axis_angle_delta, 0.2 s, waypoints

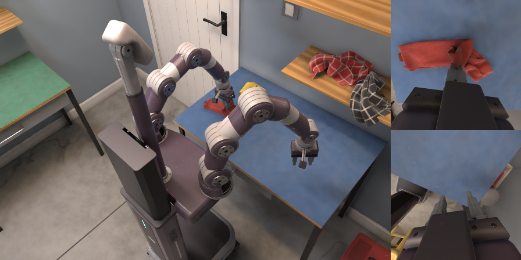R 378 -362 952, 14 1 -99, 63 -78 8, 50. L 509 154 825, 12 -5 -99, 0 -100 5, 4. Base. Camera -384 -659 2066, 41 51 -76, 70 -71 -9

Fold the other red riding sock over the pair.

right position: 0.0 0.0 0.0
left position: -0.2 -0.9 0.5; rotation: 0.19 -0.03 -0.98 3.1; gripper: 0.0
base: 0.0 0.0 0.0
